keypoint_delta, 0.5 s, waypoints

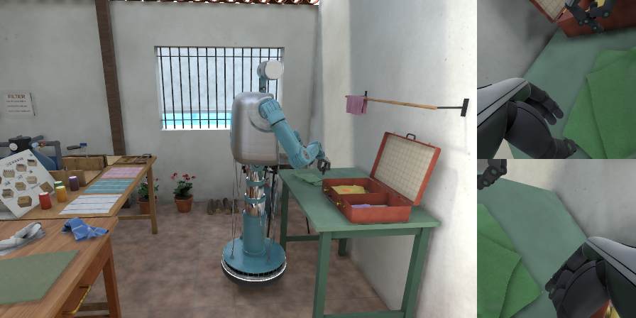R 558 595 1748, 0 100 0, 88 0 48, 0, tips 21 44 80, 18 48 125, 7 44 75. L 493 592 1961, 0 100 -1, -95 0 32, 36, tips 15 -21 124, 21 -72 125, 4 -72 125. Base. Camera 682, 0 27 96, 100 0 0

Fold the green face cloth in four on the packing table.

R499497500500500501501500500t499497517i499517503m499501511 L504499499505500500497500506t500500500i500499500m500500500 B500500500
